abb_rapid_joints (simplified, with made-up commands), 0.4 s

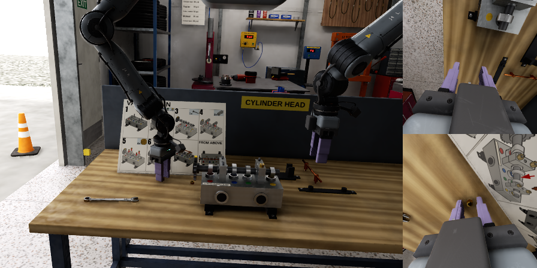R joints 26 41 -121 86 -6 -39 -128, 80 -253 18, -1 0 -100, -90 43 0, 31. L joints 68 44 -125 111 -45 -31 59, 276 232 201, 0 0 -100, -100 0 0, 46. Torso joints 715. Base. Camera 1118 -81 495, -96 -3 -28, -5 100 4
T_ROB_R: MoveAbsJ [26.1,40.9,-120.6,86.5,-6.2,-39.1,-128.2], v10, fine, tool0;
T_ROB_R: g_MoveTo 30.8;
T_ROB_L: MoveAbsJ [67.6,44.5,-125.0,111.1,-45.0,-31.3,58.5], v10, fine, tool0;
T_ROB_L: g_MoveTo 46.2;
Set_torso [715.3];
Set_base [0.0,0.0,0.0];

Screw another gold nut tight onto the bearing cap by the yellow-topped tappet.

T_ROB_R: MoveAbsJ [25.9,40.5,-120.7,85.8,-6.1,-38.8,-128.3], v10, fine, tool0;
Set_base [-0.1,-0.1,0.0];
